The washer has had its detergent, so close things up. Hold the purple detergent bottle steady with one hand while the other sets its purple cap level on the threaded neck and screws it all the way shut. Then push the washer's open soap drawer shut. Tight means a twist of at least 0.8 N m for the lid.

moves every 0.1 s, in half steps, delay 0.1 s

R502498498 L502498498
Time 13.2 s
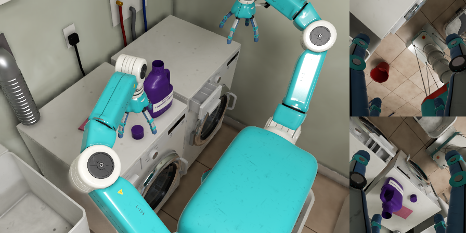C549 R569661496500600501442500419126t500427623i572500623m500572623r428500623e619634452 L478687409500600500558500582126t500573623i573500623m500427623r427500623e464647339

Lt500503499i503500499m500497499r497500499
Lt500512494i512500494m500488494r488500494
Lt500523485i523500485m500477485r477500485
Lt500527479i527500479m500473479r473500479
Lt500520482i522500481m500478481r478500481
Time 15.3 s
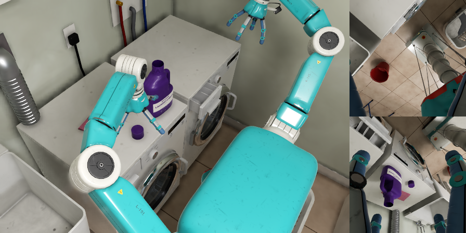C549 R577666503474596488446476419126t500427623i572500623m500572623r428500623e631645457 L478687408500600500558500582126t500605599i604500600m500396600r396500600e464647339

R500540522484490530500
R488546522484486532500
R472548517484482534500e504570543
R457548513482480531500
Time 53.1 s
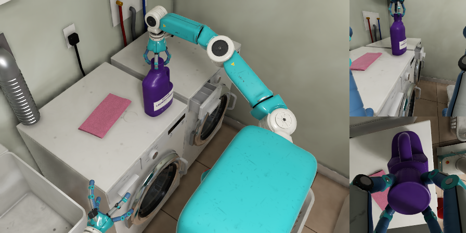C549 R492711511501600500498500400051t500470623i533500623m500534623r469500623e551663469 L460739369535498594565429474126t500589613i589500612m500411612r410500612e466739251

hold
R505492497
hold
hold
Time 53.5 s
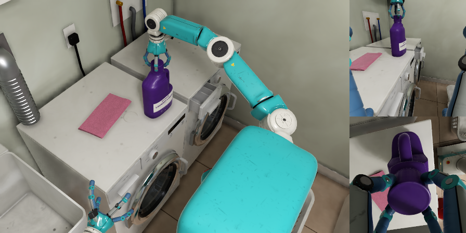C549 R491713511501600500498500400051t500470623i533500623m500534623r469500623e551664469 L460739369535498594565429474126t500589613i589500612m500411612r410500612e466739251

hold
R503492496
R503502496t500514495i479500493m500479493r520500492
Rt500499500i499500500m500499500r501500500
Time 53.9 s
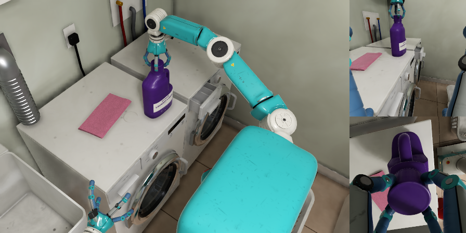C549 R491713511501600500498500400051t500470623i533500623m500534623r469500623e551664469 L460739369535498594565429474126t500589613i589500612m500411612r410500612e466739251

Rt500498500i501500500m500501500r499500500
Rt500498500i502500500m500502500r497500500
Rt500497500i502500500m500503500r496500500
R500500500t500492500i506500500m500507500r491500500
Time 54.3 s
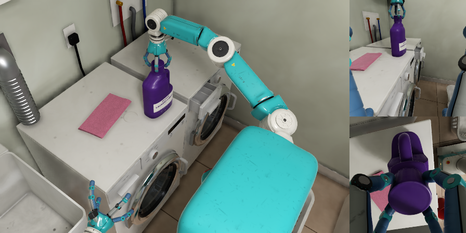C549 R492713510501600500498500400056t500467623i536500623m500536623r468500623e551664469 L460739369535497594565429474126t500589613i589500612m500411612r410500612e466739251

Rt500488500i511500500m500511500r488500500
Ri511500500m500508500
Ri505500500m500504500
Rr497500500
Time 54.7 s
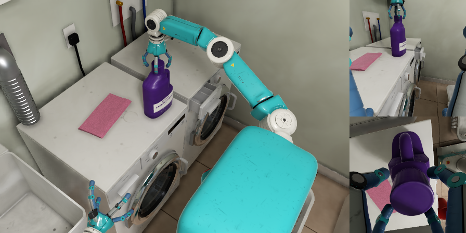C549 R491714510501600500498500400075t500456623i546500623m500545623r457500623e551665469 L460739369535497594565429474126t500589613i589500612m500411612r410500612e466739251

Ri498500500
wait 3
R503488496
R505474495
R507458493
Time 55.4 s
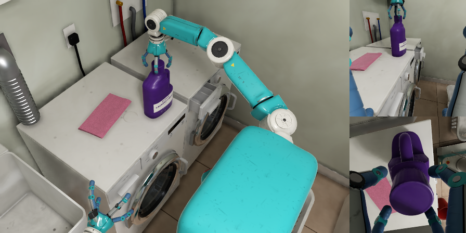C549 R491713510501600500498500400078t500455623i546500623m500546623r455500623e551664469 L460739369535497594565429474126t500589613i589500612m500411612r410500612e466739251

R510444492
R510442492
R510454492
R505470493
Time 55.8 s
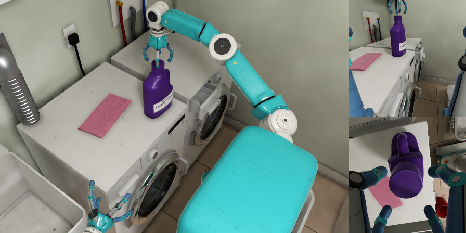C549 R493705509501600500497500400078t500455623i546500623m500546623r455500623e552660468 L460739369535497594565429474126t500589613i589500612m500411612r410500612e466739251

hold
R502494498
hold
R502496500
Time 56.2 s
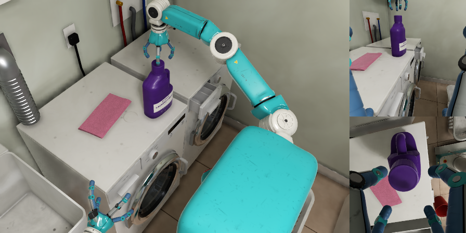C549 R494700508501600500497500400078t500455623i546500623m500546623r455500623e552658467 L460739369535497594565429474126t500589613i589500612m500411612r410500612e466739251

hold
hold
R522498502501506506500t500505501i495500500m500495500r505500500e542474514
R546500506500514512500
